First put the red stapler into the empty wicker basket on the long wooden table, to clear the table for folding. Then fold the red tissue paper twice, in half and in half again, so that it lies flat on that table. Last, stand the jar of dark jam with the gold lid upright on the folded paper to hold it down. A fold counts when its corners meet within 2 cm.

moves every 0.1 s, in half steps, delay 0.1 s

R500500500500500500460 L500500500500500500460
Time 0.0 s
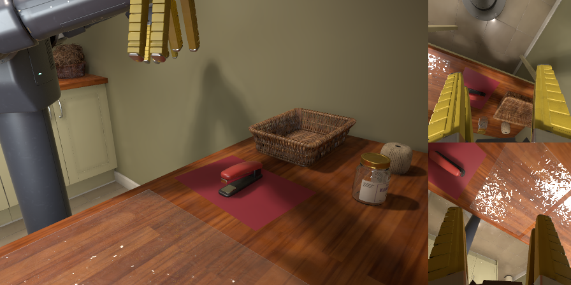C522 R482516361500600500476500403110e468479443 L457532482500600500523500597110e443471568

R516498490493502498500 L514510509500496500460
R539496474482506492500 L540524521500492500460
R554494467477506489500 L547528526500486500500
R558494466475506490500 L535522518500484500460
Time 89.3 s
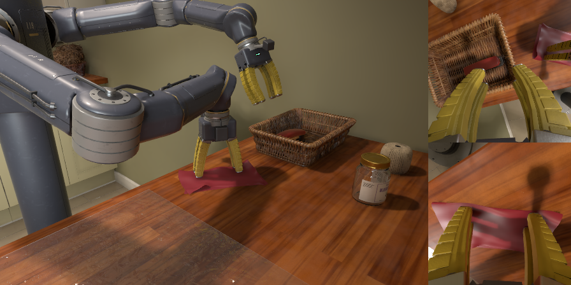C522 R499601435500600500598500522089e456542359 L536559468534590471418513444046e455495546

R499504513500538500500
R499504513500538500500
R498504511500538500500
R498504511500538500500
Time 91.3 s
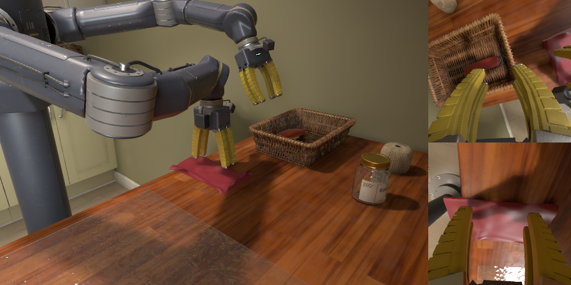C522 R495595442504600497576495435086e461534364 L536559468534590471418513444046e455495546

R443492518481504480481
R441502520481504480500
R444504524481502482500
R454508523484502485500
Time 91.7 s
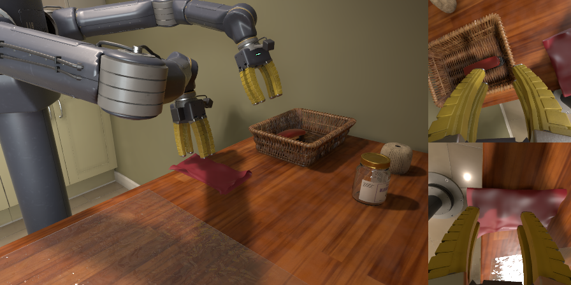C522 R482594446519597483572475435067e465528369 L536559468534590471418513444046e455495546

R464510523489502490500
R479506513
hold
R500500500500500500500
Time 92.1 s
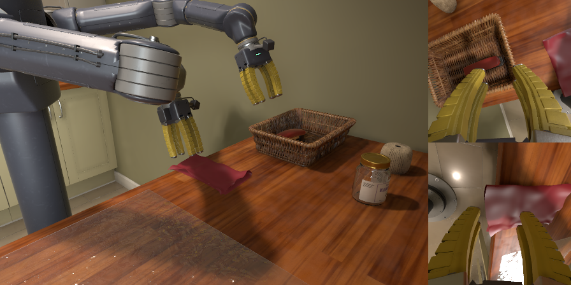C522 R476595450525594477569466436067e470525379 L536559468534590471418513444046e455495546

hold
hold
R500514500
R500530500
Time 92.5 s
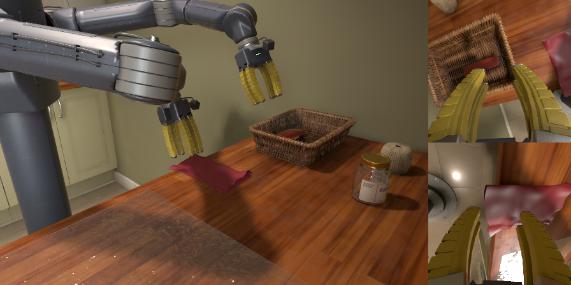C522 R476595450526594477569465436067e470525379 L536559468534590471418513444046e455495546

R500534500
R501530498e493532498
R508522492
R513512487500500500494
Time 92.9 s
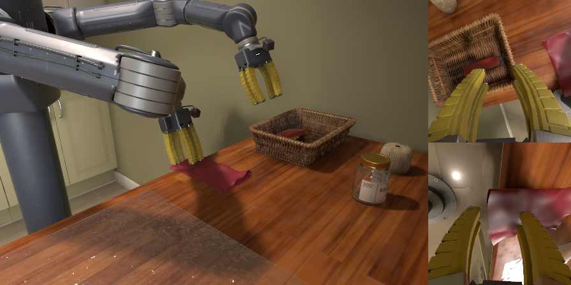C522 R476602450525594477569465436067e469531379 L536559468534590471418513444046e455495546

R519502483
R519498483500500500483
R511492487
R503486497500500500473
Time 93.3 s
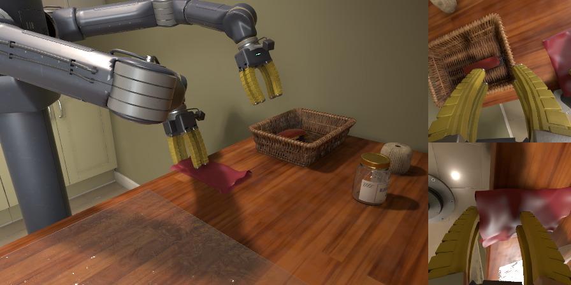C522 R480603446525594477569466436062e467532376 L536559468534590471418513444046e455495546

R499486502
R497492505500500500485
R495496505
R495498505500500500481
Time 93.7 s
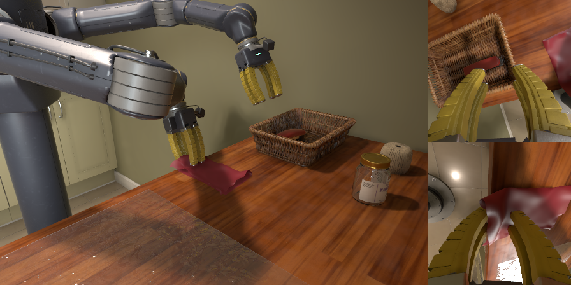C522 R480600447525594477569466436031e467530376 L536559468534590471418513444046e455495546

R495500505
R493502506500500500476
R491504506
R493504506
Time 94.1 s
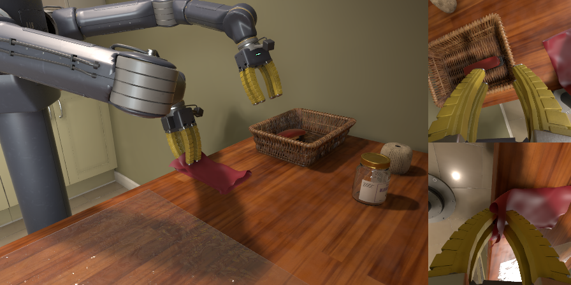C522 R478600448525594477569466436005e468530377 L536559468534590471418513444046e455495546

R493504506
R495502505
R497502503
hold
